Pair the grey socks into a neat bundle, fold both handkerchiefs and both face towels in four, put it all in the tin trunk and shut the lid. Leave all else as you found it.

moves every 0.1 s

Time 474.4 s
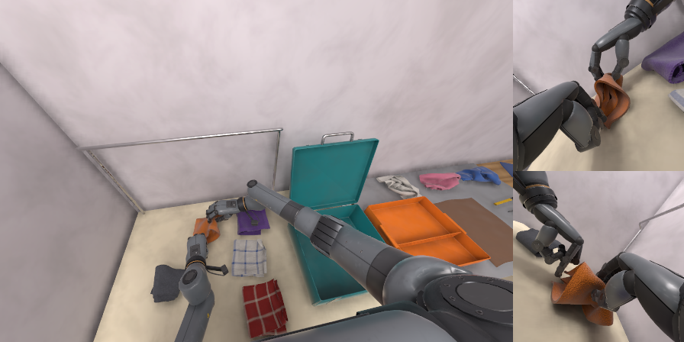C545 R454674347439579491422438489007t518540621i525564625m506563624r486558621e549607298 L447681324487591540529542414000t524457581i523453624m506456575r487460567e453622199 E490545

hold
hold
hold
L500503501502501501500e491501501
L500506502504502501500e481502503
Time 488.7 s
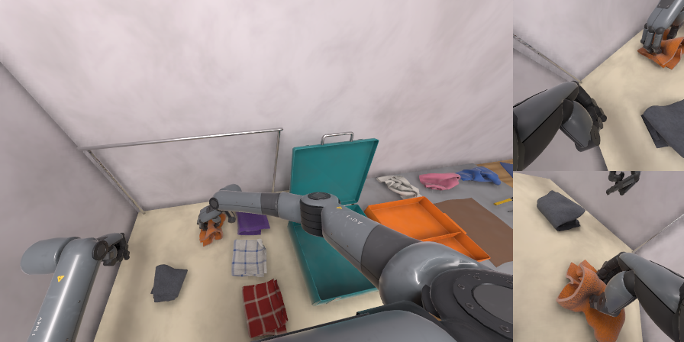C545 R450683344498600500401498484023t517531622i526569624m506570624r486568621e540594308 L390655302504598479518479404000t523456581i524452624m506456575r487460567e416618205 E490545

Rt501512497m500494499r500497500
Rr500497500
Rt502512497i499491498m500495499r500497500
Ri499490498m500495499r500497500
Rt502512497m500495499
Rm500495499
Rt502513497m500494499r500497500
Rt502513496i499490497
Rt502514496
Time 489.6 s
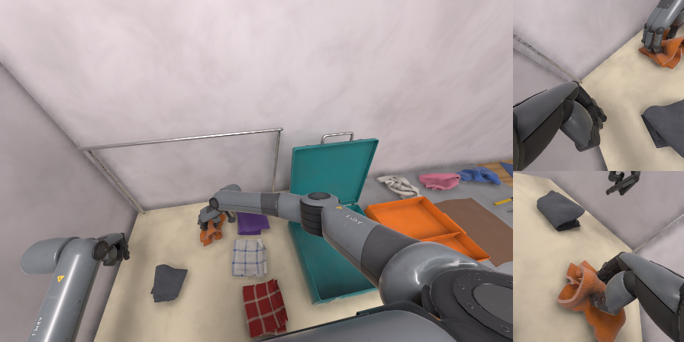C545 R450683344498600500401498484018t517532622i525566624m506567624r486563621e540594308 L390655302504598480518479404000t523456581i524452624m506456575r487460567e416618205 E490545

Ri499489497m500494498r500497499
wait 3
R502499500
R502495499e505494505
R502492499
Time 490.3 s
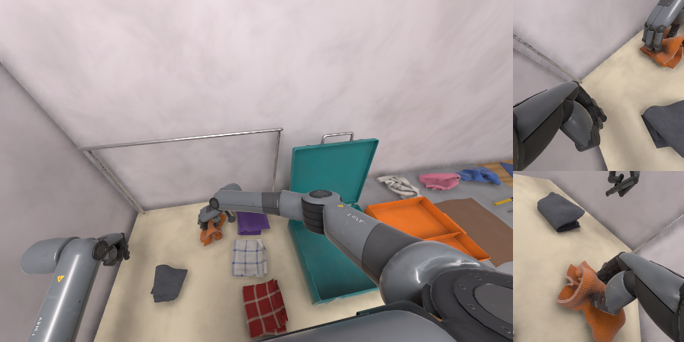C545 R451681344499600500401499484017t517532623i525565624m506566624r486562621e542593309 L390655302504598479518479404000t523456581i524452624m506456575r487460567e416618204 E490545

R501491500
R500490500
R500489499
R502488499
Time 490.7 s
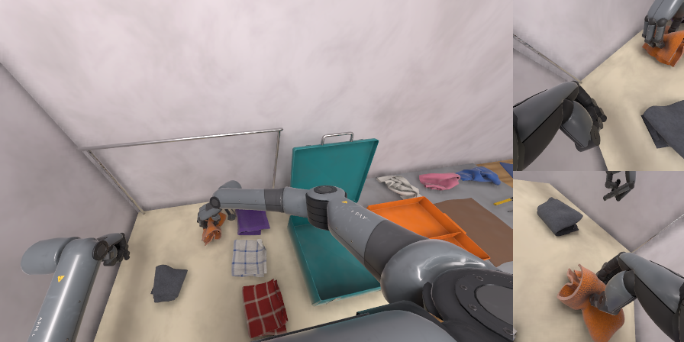C545 R451677343499600499401499484017t517532623i525565624m506566624r486562621e544591310 L390655302504598479518479404000t523456581i524452624m506456575r487460567e416618204 E490545

R503487498
R504486498
R504486497t502515496
R504486498
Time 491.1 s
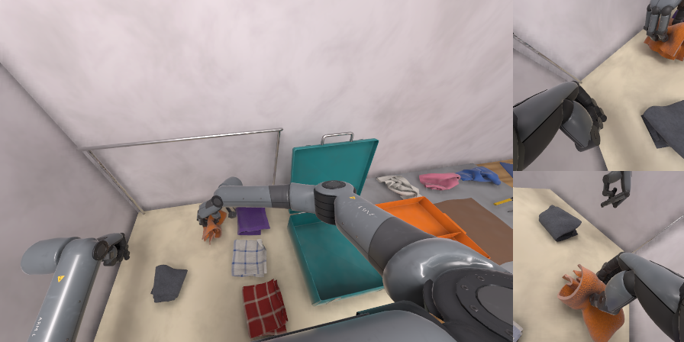C545 R453671343499600500401499484017t517532623i525565624m506566624r486562621e549589312 L390655302504598479518479404000t523456581i524452624m506456575r487460567e416618204 E490545

R504487498m500494499
R502492498i499490497r500498500
hold
R500500500t502515495i499489497m500494498r500497500
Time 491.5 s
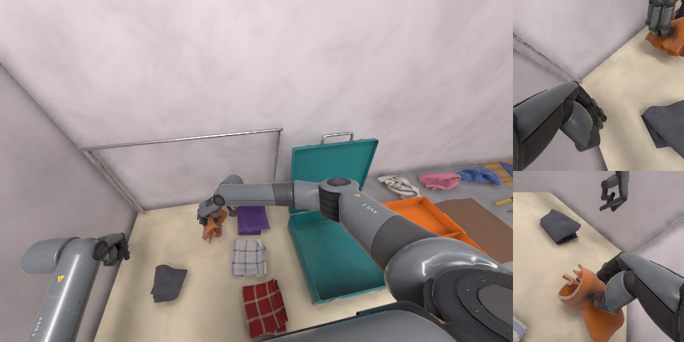C545 R453668342499600500401499484017t517532623i525565624m506566625r486561621e552587313 L390655302504598479518479404000t523456581i524452624m506456575r487460567e416618204 E490545

hold
Rm500494498
Rt502516495
hold
Rm500494498
hold
Ri499489497
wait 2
Rm500493498
hold
R505494498
R515484494i499489497r500498499
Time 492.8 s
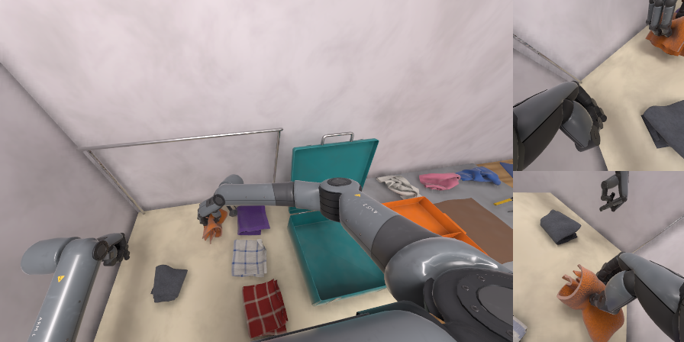C545 R454667342499600499401499484016t517532623i525564625m506565625r486560622e553587314 L390655302504598479518479404000t523456581i524452624m506456575r487460567e416618204 E490545

R522477492
R525475490t502517495e533484505
R524474490
R523475490i499489497r500498500
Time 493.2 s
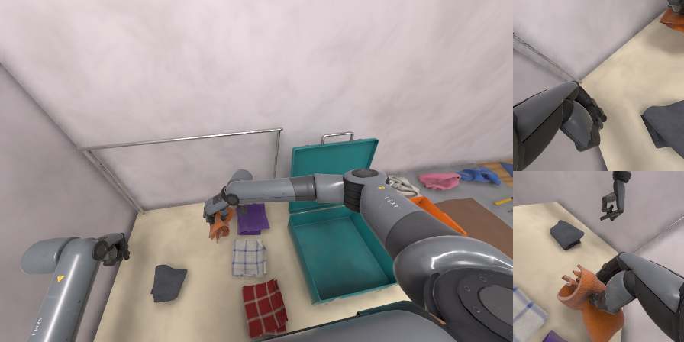C545 R464657338499600500401499484016t517532623i525564625m506565625r486560621e567581315 L390655302504598479518479404000t523456581i524452624m506456575r487460567e416618204 E490545

R525478491
R531484491i499488496
R534487491499500501500t502518494m500493497r500497499
R535488491499500502500
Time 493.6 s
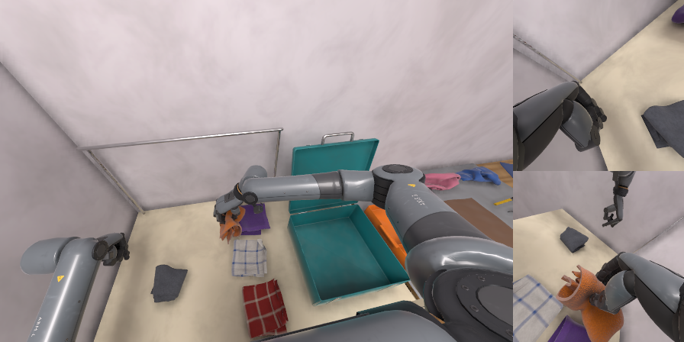C545 R476649334498600500401498484016t517532623i525564625m506565625r486559622e582576313 L390655302504598479518479404000t523456581i524452624m506456575r487460567e416618204 E490545

R535489491
R535489490500501501500e532484486
R534488491500501502500
R535489491
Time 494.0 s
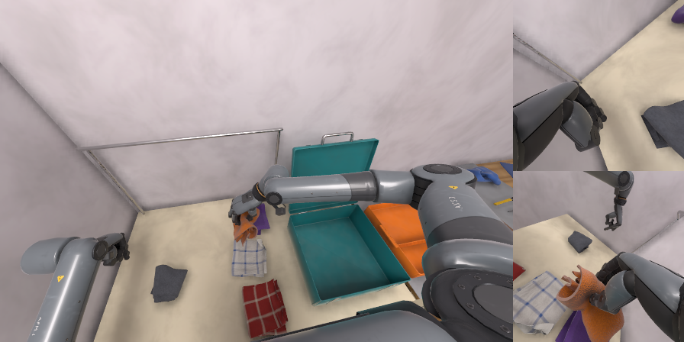C545 R489645331496600500401496485016t517532623i525564625m506565625r486559621e596569306 L390655302504598479518479404000t523456581i524452624m506456575r487460567e416618204 E490545

R535489491499500501500
R535489491499500501500
R534491493499500501500
R533496496499500501500
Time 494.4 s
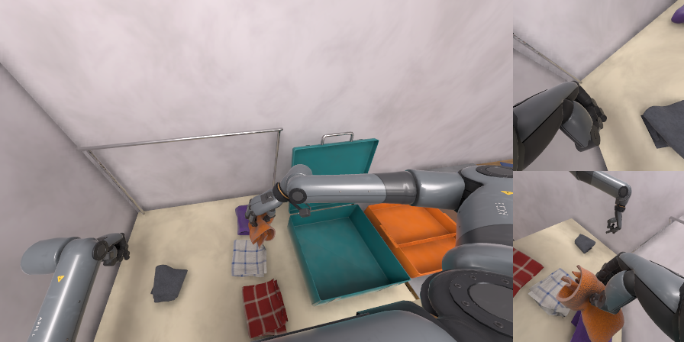C545 R506640327493600499401493486016t517532623i525564625m506565625r486559621e608562297 L390655302504598479518479404000t523456581i524452624m506456575r487460567e416618204 E490545

R533499498
R533500499499500501500
R533500500
R533500499500500501500
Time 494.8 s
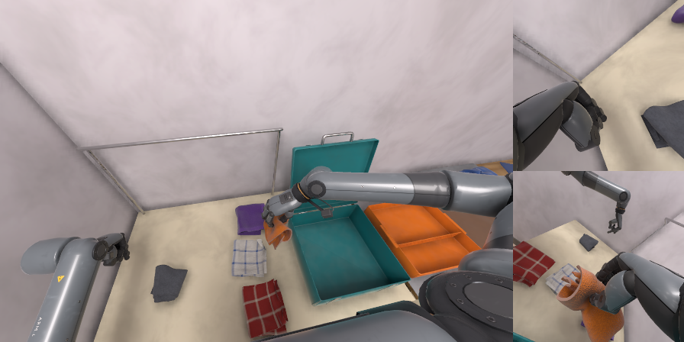C545 R521639326492600499401492486016t517532623i525564625m506565625r486559621e615556288 L390655302504598479518479404000t523456581i524452624m506456575r487460567e416618204 E490545

R534500499
R533500499
R533500499499500501500
R533500499
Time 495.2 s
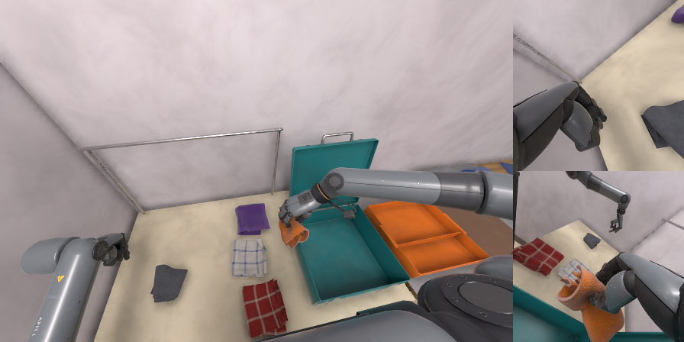C545 R535639325490600499401490486016t517532623i525564625m506565625r486559621e620550281 L390655302504598479518479404000t523456581i524452624m506456575r487460567e416618204 E490545

R534502501499500501500
R534504503500499501500
R534505505500498502500e502491493
R534506506
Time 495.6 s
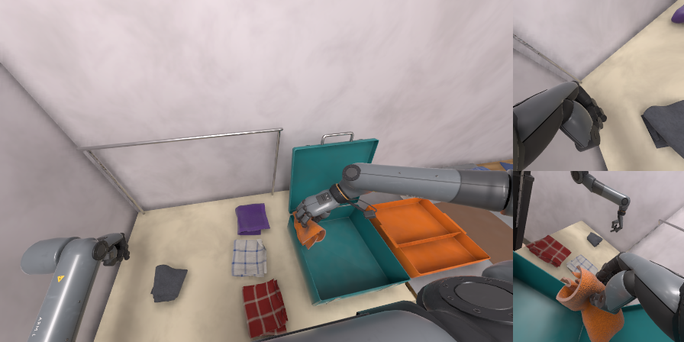C545 R549641326488599498402488485016t517532623i525564625m506565625r486559621e621546276 L390655302504598479518479404000t523456581i524452624m506456575r487460567e416618205 E490545

R535505507499498501500
R535506506499498501500
R531511505499499502500
R523519505
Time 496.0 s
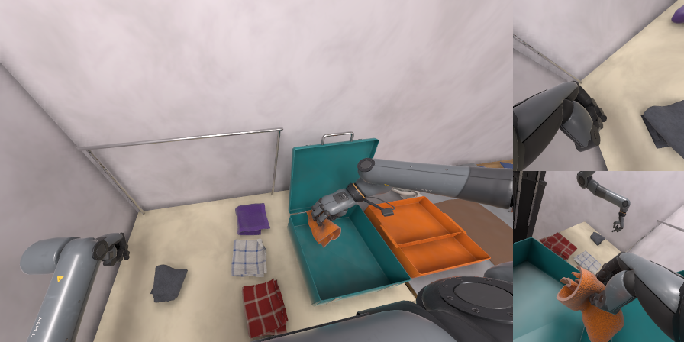C545 R564643329486599497403486483016t517532623i525564625m506565625r486559621e622546274 L390655302504598479518479404000t523456581i524452624m506456575r487460567e416618204 E490545

R518524505500500502500
R517526506500500502500
R514528505499500502500
R509530504500500502500
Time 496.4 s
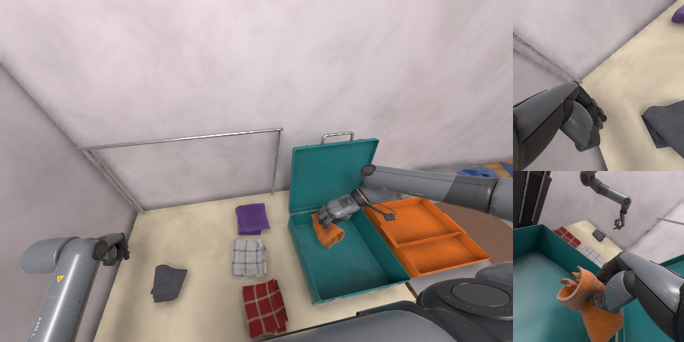C545 R571655331483599497403483483015t517532623i525564625m506565625r486559621e621554277 L390655302504598479518479404000t523456581i524452624m506456575r487460567e416618204 E490545

R507531503500500502500
R506531503500500502500
R504524502500500502500
R501512501
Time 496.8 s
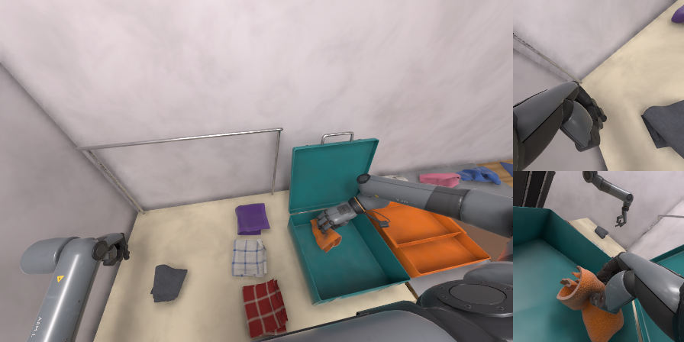C545 R573667332480598496404480483015t517532623i525564625m506565625r486559621e619565280 L390655302504598479518479404000t523456581i524452624m506456575r487460567e416618204 E490545

R500502500
R500499499
hold
hold
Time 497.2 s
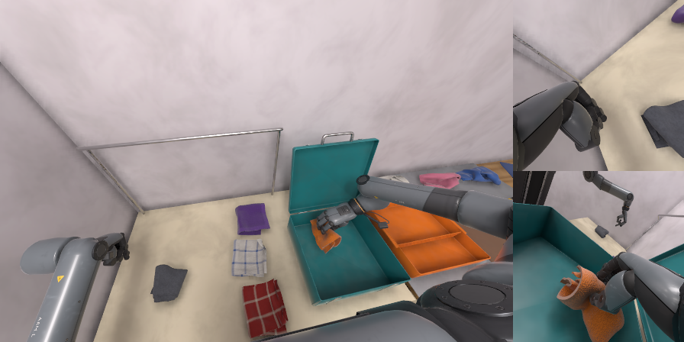C545 R574668332480598496404480483015t517532623i525564625m506565625r486559621e619565280 L390655302504598479518479404000t523456581i524452624m506456575r487460567e416618205 E490545

hold
R503504501500500501500e498502503
R505508502499500502500e496507505
R505510502499500503500e495510505
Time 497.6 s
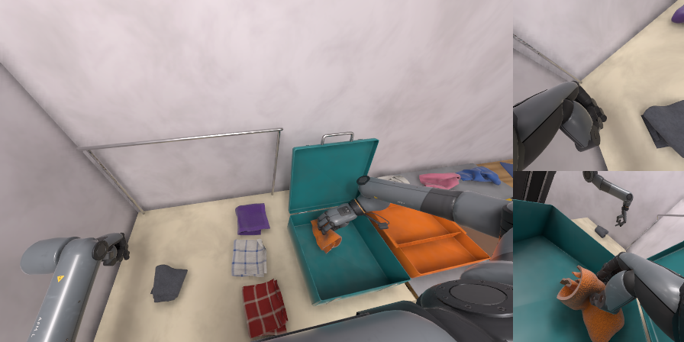C545 R575670333478598496404478483015t517532623i525564625m506565625r486559621e618566281 L390655302504598479518479404000t523456581i524452624m506456575r487460567e416618205 E490545

R506509502e496511504
R510508502
R513507502
R515506502500500499500
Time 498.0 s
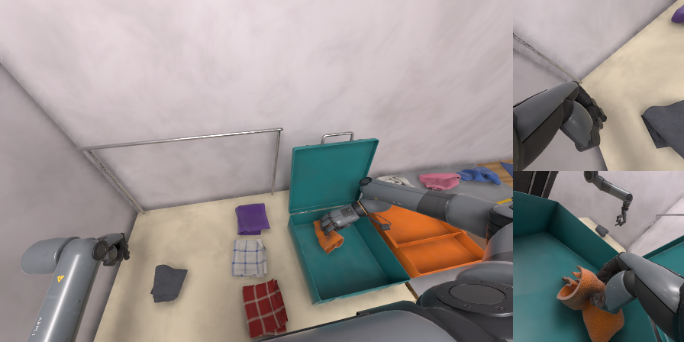C545 R579674334477597496404477483015t517532623i525564625m506565625r486559621e617570282 L390655302504598479518479404000t523456581i524452624m506456575r487460567e416618204 E490545

R515506502
R515505503501500498500
R515506503501500498500
R515507503501500496500m500493498
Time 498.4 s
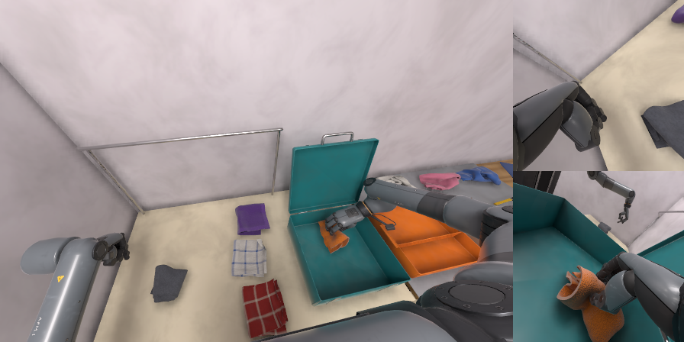C545 R585676335480598496404479483015t517532623i525564625m506565625r486559621e616572283 L390655302504598479518479404000t523456581i524452624m506456575r487460567e416618204 E490545

R514508502501500494500
R514508503501500493500
R514508503501500493500
R511507502501500493500
